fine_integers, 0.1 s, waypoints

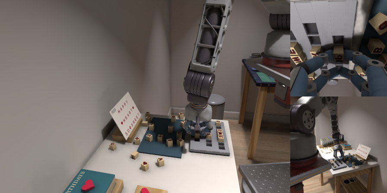R 601 183 41, -12 -38 -92, 97 -26 -1, 13, tips 19 -14 147, 18 15 146, -18 7 143, -18 -6 143. Base. Camera 800 862 491, 0 -92 -40, -100 3 -6
60144,18260,4135,22702,17422,-4896,1311,1879,-1411,14651,1842,1500,14615,-1842,691,14338,-1842,-592,14315,0,0,0

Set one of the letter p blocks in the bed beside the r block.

60139,18243,3962,22702,17427,-4883,64,1878,-500,14322,1842,177,14100,-1842,315,14090,-1842,-247,14107,-10,5,2
